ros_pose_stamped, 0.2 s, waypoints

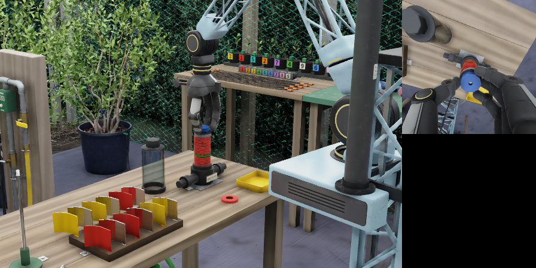R 663 20 207, -1 0 -100, 40 -92 0, 40, tips 0 -29 175, 30 20 177, 0 34 179, -30 21 176. Camera -770 1302 745, 72 -64 -28, -66 -75 0
pose: {position: {x: 0.6626, y: 0.0199, z: 0.2073}, orientation: {x: 0.979, y: 0.205, z: -0.004, w: 0.001}}
gripper: {position: 0.0402}
thumb: {thumb_x: 0.0000, thumb_y: -0.0291, thumb_z: 0.1754}
index: {index_x: 0.0303, index_y: 0.0199, index_z: 0.1766}
middle: {middle_x: 0.0000, middle_y: 0.0344, middle_z: 0.1787}
ring: {ring_x: -0.0303, ring_y: 0.0207, ring_z: 0.1764}

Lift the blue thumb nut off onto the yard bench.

pose: {position: {x: 0.6613, y: 0.0184, z: 0.2073}, orientation: {x: 0.836, y: 0.549, z: -0.003, w: -0.003}}
gripper: {position: 0.0253}
thumb: {thumb_x: 0.0000, thumb_y: -0.0181, thumb_z: 0.1720}
index: {index_x: 0.0303, index_y: 0.0198, index_z: 0.1766}
middle: {middle_x: 0.0000, middle_y: 0.0213, middle_z: 0.1756}
ring: {ring_x: -0.0303, ring_y: 0.0208, ring_z: 0.1765}
